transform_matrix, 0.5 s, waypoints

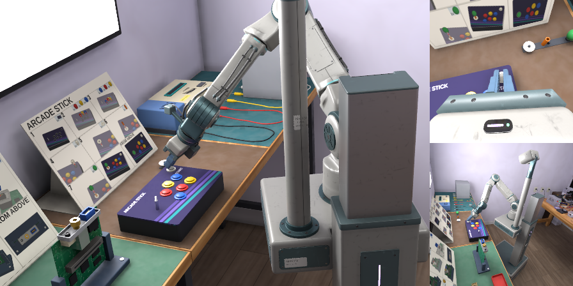R 310 466 80, 34 51 -79, 84 -55 1, 8. Base. Camera -1238 284 867, 90 3 -43, -1 -100 -9
matrix: 0.426 0.837 0.344 0.310 0.663 -0.548 0.511 0.466 0.616 0.011 -0.788 0.080; gripper: 0.008
base: 0.000 0.000 0.000

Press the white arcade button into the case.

matrix: 0.422 0.846 0.325 0.340 0.676 -0.533 0.509 0.472 0.604 0.005 -0.797 0.093; gripper: 0.044
